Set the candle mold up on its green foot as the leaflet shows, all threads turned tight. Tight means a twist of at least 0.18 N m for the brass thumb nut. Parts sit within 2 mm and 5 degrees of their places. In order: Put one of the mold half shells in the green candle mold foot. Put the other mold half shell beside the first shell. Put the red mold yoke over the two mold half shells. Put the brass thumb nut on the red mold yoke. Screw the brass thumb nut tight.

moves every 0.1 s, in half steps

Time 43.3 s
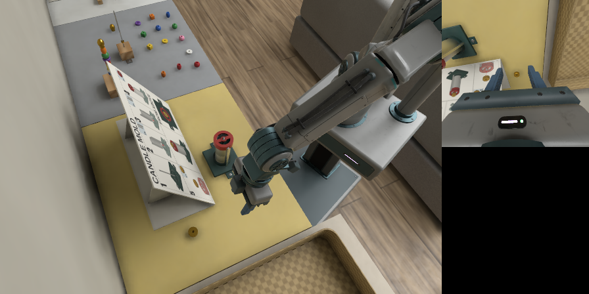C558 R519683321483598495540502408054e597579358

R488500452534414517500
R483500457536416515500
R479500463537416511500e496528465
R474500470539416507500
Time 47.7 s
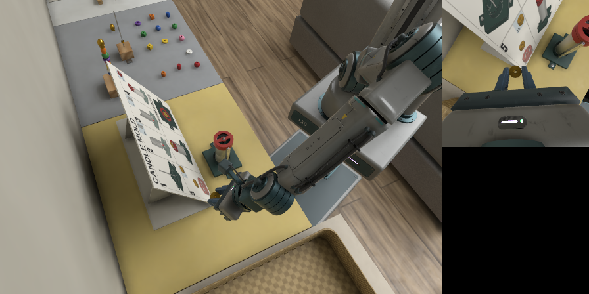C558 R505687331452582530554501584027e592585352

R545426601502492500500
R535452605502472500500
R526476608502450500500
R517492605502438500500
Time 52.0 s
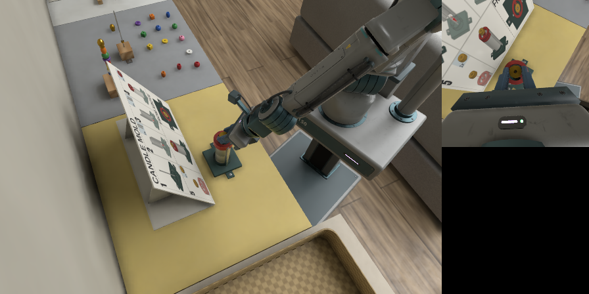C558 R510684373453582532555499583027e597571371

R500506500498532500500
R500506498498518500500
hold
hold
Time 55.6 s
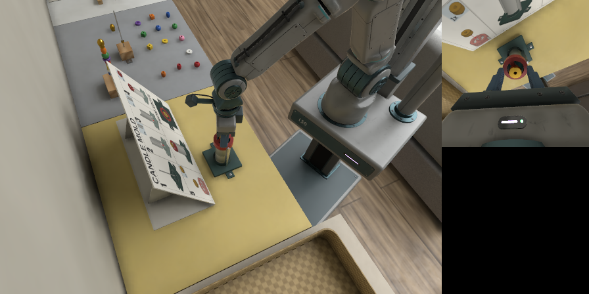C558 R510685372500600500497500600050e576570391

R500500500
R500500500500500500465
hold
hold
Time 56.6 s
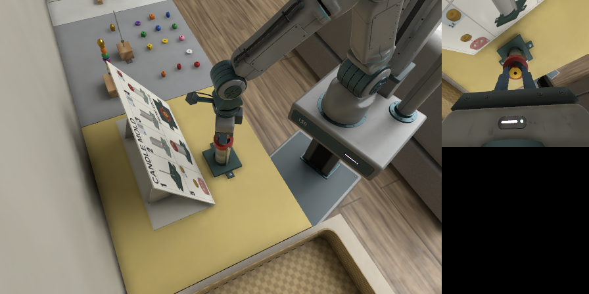C558 R510685372500600500512500599027e576570390

R500500500500588500500
R500500500500608500500
R500500500500616500500
R500500498500618500500
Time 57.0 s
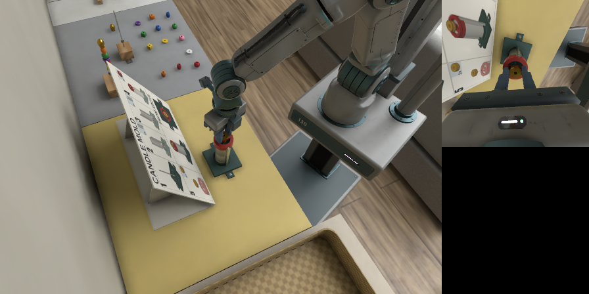C558 R510685373500600501580499560027e577571386

R498500498500618500500e510506471
R498500498500618500500
R498500498500618502500
R498500498500620502500e510508467
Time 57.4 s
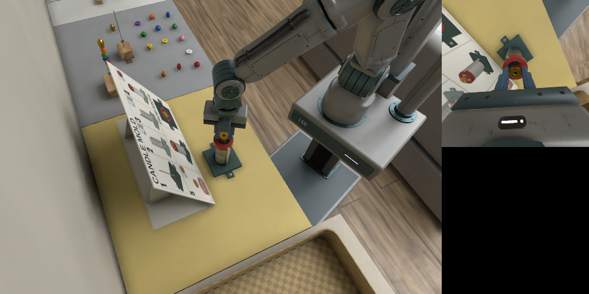C558 R510685373500600501597500476027e579572381

R496500498500620502500
R496502498500618502500
R496502498500618502500e509514459
R496502498500620502500
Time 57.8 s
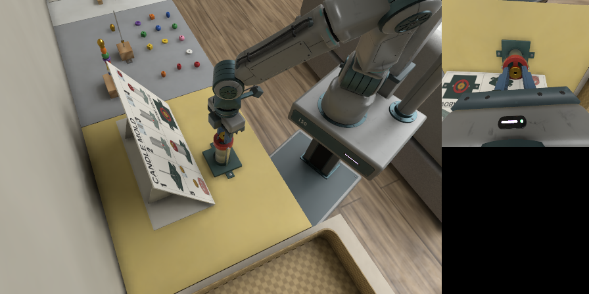C558 R511685373501600501543500410027e582574373

R496502498500620502500
R496502497500618502500e510526451
R494502499500618500500
R496502499500618500500
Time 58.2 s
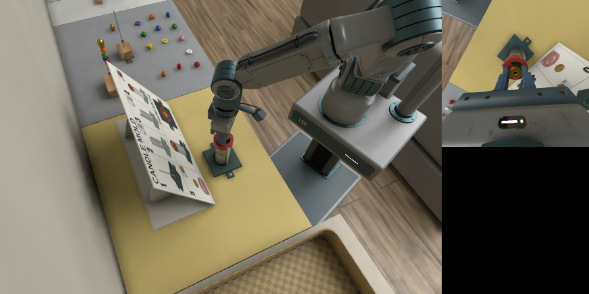C558 R511684372501600500457501410027e584579363

R496502499500618502500e511534445
R496504499502620502500
R496504501502620500500
R498504502500618500500
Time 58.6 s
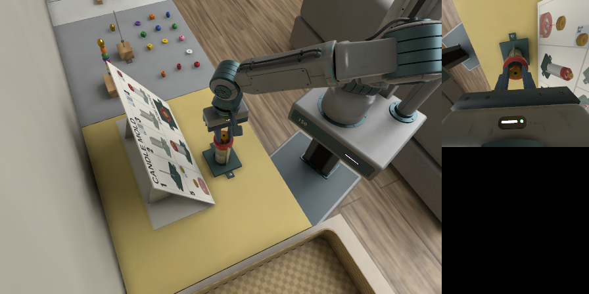C558 R510684372501600500403501477027e586587352

R498504502502618500500e507550446
R498504502502618500500
R498504502502618500500
R500504502502614500500e500554454
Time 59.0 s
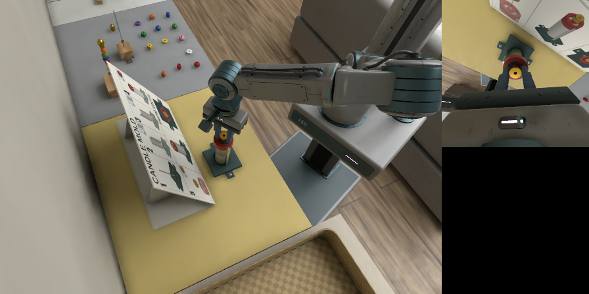C558 R510684372500600500420500560027e587596342

R500504502502604500500
R500504500502572500500
R500504500500540500500
R500504500500518500500
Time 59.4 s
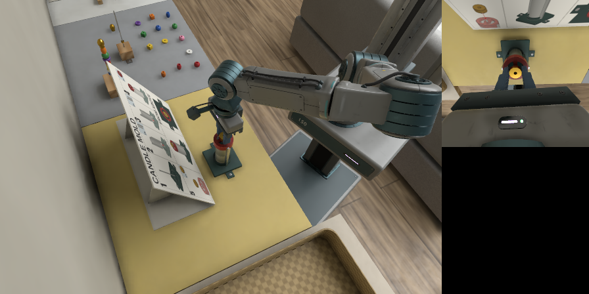C558 R510684372500600500456500590027e587603336

hold
hold
R500504500500500500510
R500504500500500500509
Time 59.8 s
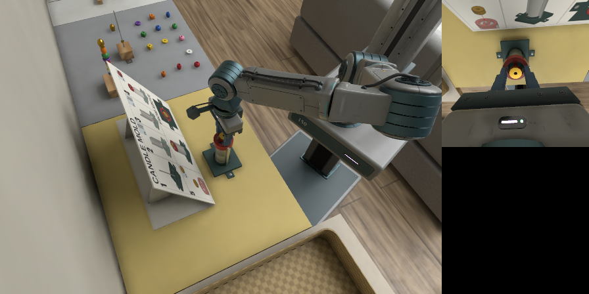C558 R510685372500600500457500590037e587604336

hold
hold
R502502500500498500500
R502502500500488500500
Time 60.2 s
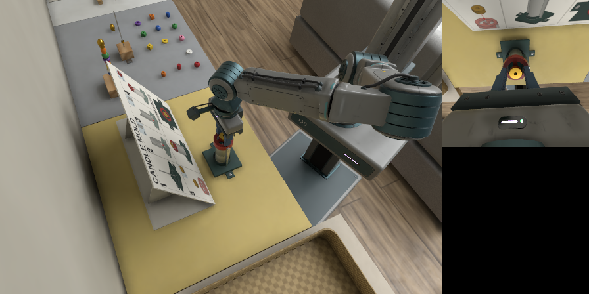C558 R510685372500600500456500590036e587604336

R500500500500474500500
R500498502500442500500e500480514
R500498502500412500500
R500500500500392500500
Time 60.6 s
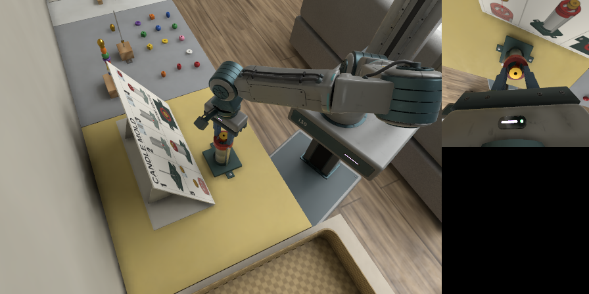C558 R510685372500600500418500557036e587599339

R498498500500384500500
R498498500500382500500e496454544
R500498500500382500500
R500500500500382500500
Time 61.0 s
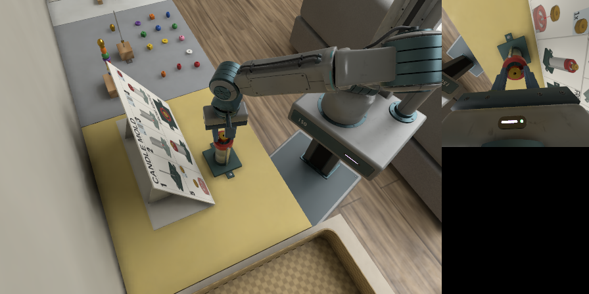C558 R510685372500600500404500473036e586589349

R500498502500382500500e491460551
R500498500500382500500
R500500500500382500500
R500498500500382500500e488472549
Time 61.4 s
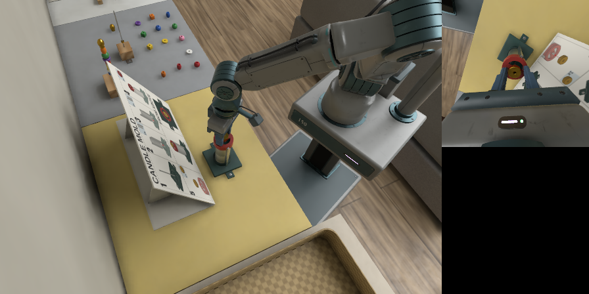C558 R510685372500600500460500408036e584580361

R500498500500382500500
R500500500500382500500
R500500502500382500500
R500498500500382500500e489486539
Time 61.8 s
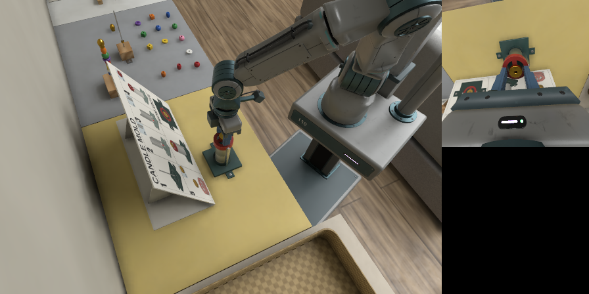C558 R510685372500600500546500411036e582575371

R500498498500382500500
R500500500500382500500
R500500502500382500500
R500498502502380500500
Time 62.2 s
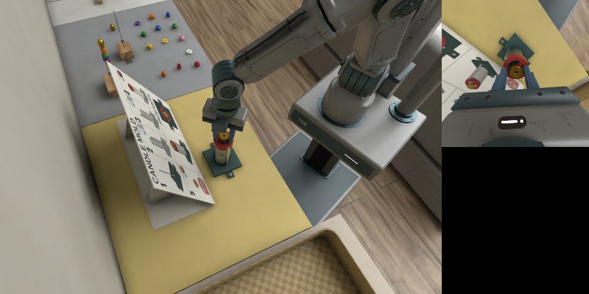C558 R510685372500600500598500480036e579573379

R500498500502382500500e493494523
R500500500500388500500
R500500500500398500500
R500500500500428500500
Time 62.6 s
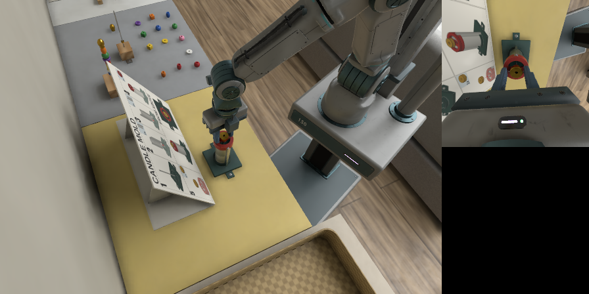C558 R510685372500600501583500556036e578571385

R500500500500460500479
R500500500500484500500
hold
hold
hold
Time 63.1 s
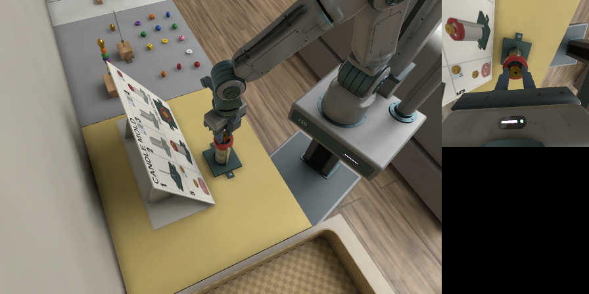C558 R510685373501600501576499565027e577571386

R498500498498510502500
R498500498498526502500
R498500498500560500500
R498500498500590500500e507506475
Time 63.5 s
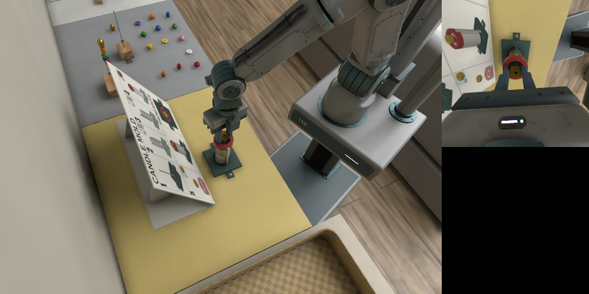C558 R510685373501600501588499547027e578571385

R496500498500610502500
R496500498500618502500
R496500498498620502500
R496500498498620502500e511510463
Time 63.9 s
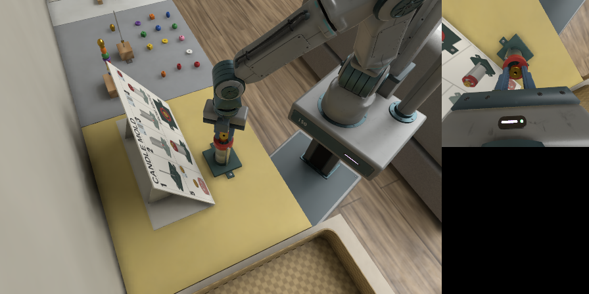C558 R510685373501600500594500466027e580573379

R496500498500622500500
R496500498500622500500
R496500498500622502500
R494500497500620502500e512520453
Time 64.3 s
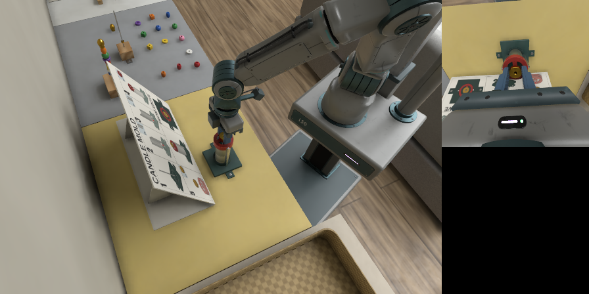C558 R511685373501600500533500406027e582575371

R494500497500620502500
R494500499500622502500
R496500499500622502500e513530447
R496500499502622502500
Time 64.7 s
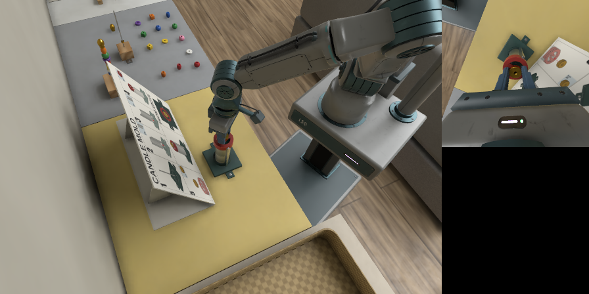C558 R510685372501600500448500415027e585581360

R496500499502622500500
R496500499500620500500e507542444
R496500499500620502500
R496500499502622502500
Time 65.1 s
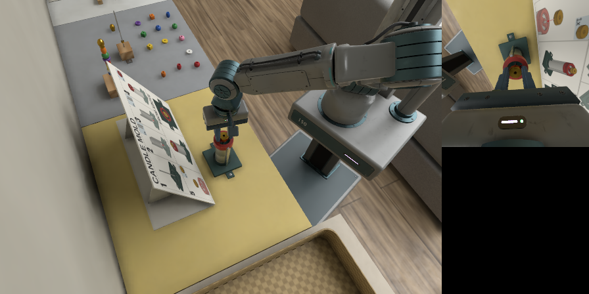C558 R510684372501600500401501487027e586589349

R496500499502622500500e505552446
R498500500502620500500
R498500500502614502500
R498500500500604502500e501548462
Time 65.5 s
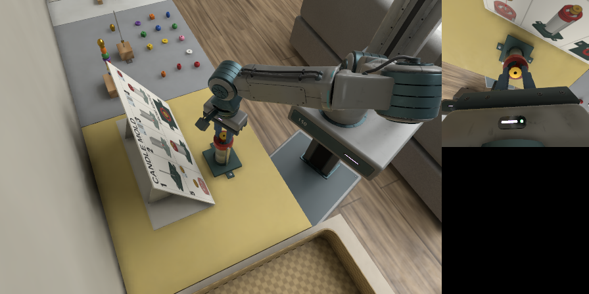C558 R510684372501600500426500568027e587599339

R498500500500574502500
R498500500502542500500
R498500500500518500500
hold
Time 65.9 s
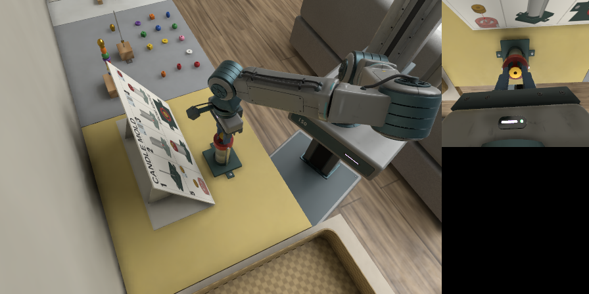C558 R510684372501600500456500590027e587604335

hold
R498500500500500502510
hold
hold
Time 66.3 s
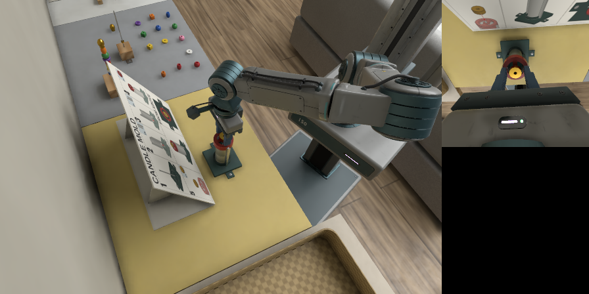C558 R510684372500600500457500590037e587604335

hold
R500500500500494500500
R500500500500484500500
R500500500500460500500
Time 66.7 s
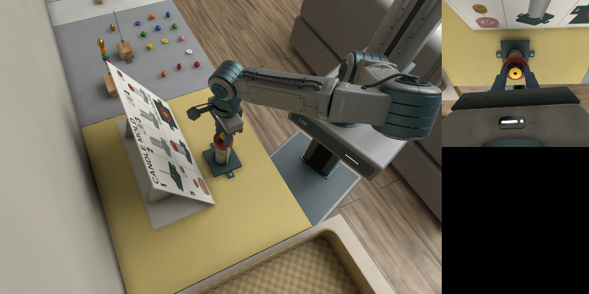C558 R510684372500600500452500588037e587603336

R500500500500426500500
R500500500500400500500e500460532
R500498500500388500500
R500498500500382500500
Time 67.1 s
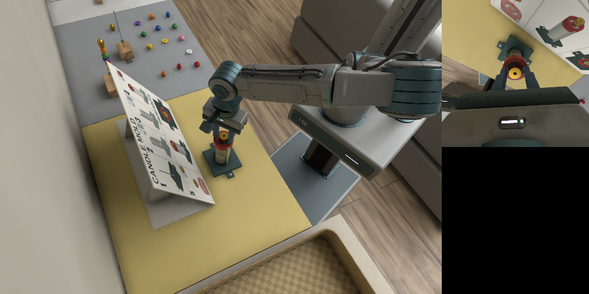C558 R510685372500600500408500538037e587595343

R500498502500382500500e496454546
R500500500500382500500
R500500500500382500500
R500498502500382500500
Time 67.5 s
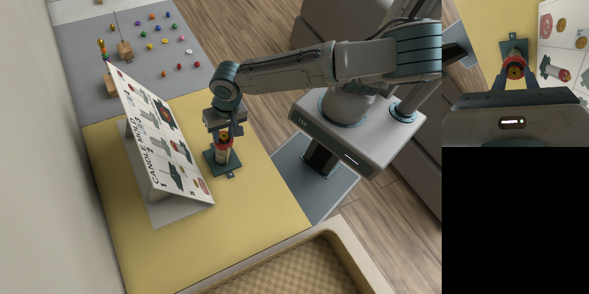C558 R510685372500600500412500452037e586585353

R500498500500382500500e492468549
R500500498500380500500
R500500500500382500500
R500498502500382500500
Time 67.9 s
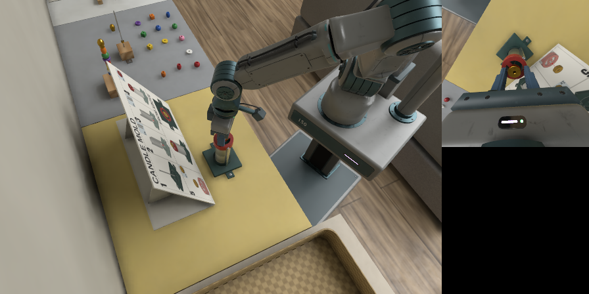C558 R510685372500600500482500402037e584578365

R500500500500382500500e489480541
R500500500500382500500
R500500500500382500500
R500498502500382500500
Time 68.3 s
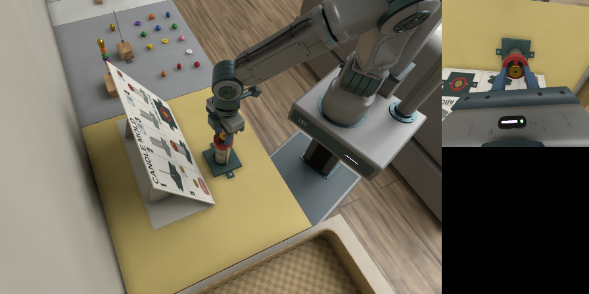C558 R510685372500600500565500424037e581574374

R500500500502382500500e492490529
R500500498500382500500
R500500500500382500500
R500498502500384500500
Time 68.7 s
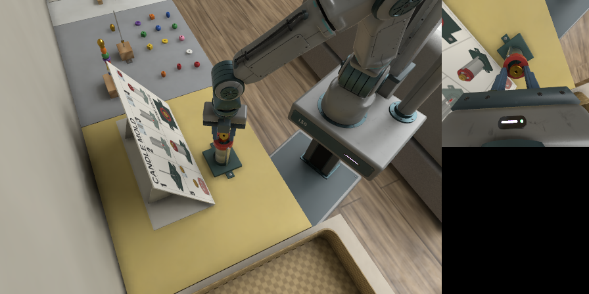C558 R510685372500600500600500502037e579572381

R502500500500390500500
R500500498500412500500
R500500500500446500500e499498506
R500500500500474500478
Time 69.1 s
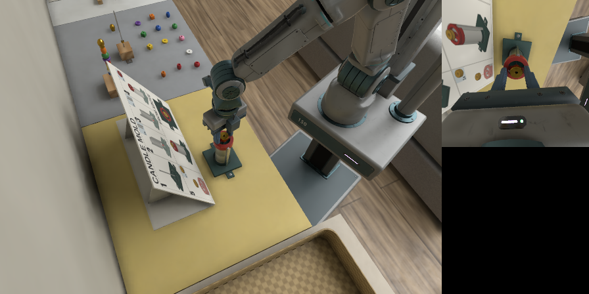C558 R510685372500600500579500562037e577571385

R500500500500490500500
hold
R496500499
R496500499500506502500
